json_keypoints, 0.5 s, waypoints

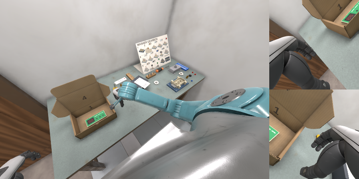R 441 -160 127, 1 0 -100, 100 -5 1, 57, tips 15 11 124, 21 82 125, 4 83 125. L 350 282 132, 0 0 -100, -99 17 0, 73, tips 15 -3 124, 21 -90 125, 4 -91 125. Base. Head -35 49. Camera 112 -45 623, 54 -38 -75, -58 -82 0
{"right": {"points": [439.8, -159.9, 247.2, 402.3, -157.7, 126.9, 478.9, -161.5, 127.4], "thumb": [15.4, 11.0, 124.5], "index": [20.7, 82.4, 125.3], "middle": [4.1, 83.0, 125.4]}, "left": {"points": [349.4, 282.3, 251.7, 303.8, 290.4, 131.7, 395.3, 274.5, 131.7], "thumb": [14.9, -2.7, 124.0], "index": [20.9, -90.3, 125.2], "middle": [3.7, -90.8, 124.9]}, "base": [0.0, 0.0, 0.000], "head": [-0.618, 0.851]}

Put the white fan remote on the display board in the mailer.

{"right": {"points": [498.9, -248.0, 253.1, 460.3, -243.4, 133.0, 537.8, -253.2, 133.1], "thumb": [15.3, 10.8, 124.5], "index": [20.7, 83.8, 125.3], "middle": [4.1, 82.2, 125.4]}, "left": {"points": [349.4, 281.8, 251.5, 303.8, 290.0, 131.5, 395.3, 274.1, 131.6], "thumb": [15.2, -3.3, 123.9], "index": [20.9, -90.5, 125.2], "middle": [3.7, -91.0, 124.9]}}
